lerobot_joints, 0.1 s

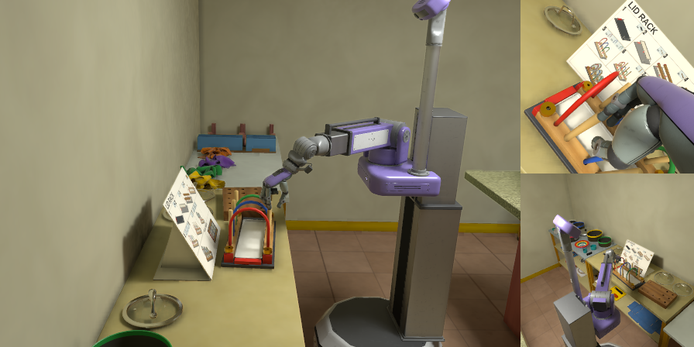R joints -45 93 88 -20 -60 36, 559 443 1033, 1 1 -100, 97 25 1, 22, tips 15 29 122, 23 65 123, 7 66 122, -9 31 78, -18 32 70. Torso joints 707. Base. Camera 657 2103 1659, -3 -96 -29, -100 2 2
{"j1.pos": -44.6, "j2.pos": 92.5, "j3.pos": 87.9, "j4.pos": -20.5, "j5.pos": -60.4, "j6.pos": 35.6, "grip.pos": 24, "thumb_x.pos": 15.0, "thumb_y.pos": 28.7, "thumb_z.pos": 121.7, "index_x.pos": 23.4, "index_y.pos": 65.2, "index_z.pos": 122.9, "middle_x.pos": 6.7, "middle_y.pos": 66.1, "middle_z.pos": 122.4, "ring_x.pos": -9.0, "ring_y.pos": 31.4, "ring_z.pos": 78.1, "little_x.pos": -18.4, "little_y.pos": 32.2, "little_z.pos": 70.0, "t1.pos": 707.2, "forward.pos": 0.0, "left.pos": 0.0, "turn_left.pos": 0.0}

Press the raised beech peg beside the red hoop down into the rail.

{"j1.pos": -44.6, "j2.pos": 90.9, "j3.pos": 89.0, "j4.pos": -20.6, "j5.pos": -59.6, "j6.pos": 36.0, "grip.pos": 24, "thumb_x.pos": 15.6, "thumb_y.pos": 29.0, "thumb_z.pos": 122.1, "index_x.pos": 24.4, "index_y.pos": 67.2, "index_z.pos": 122.9, "middle_x.pos": 6.6, "middle_y.pos": 66.2, "middle_z.pos": 122.4, "ring_x.pos": -8.4, "ring_y.pos": 31.1, "ring_z.pos": 76.9, "little_x.pos": -17.8, "little_y.pos": 32.8, "little_z.pos": 69.9, "t1.pos": 706.6, "forward.pos": -0.1, "left.pos": 0.3, "turn_left.pos": 0.0}
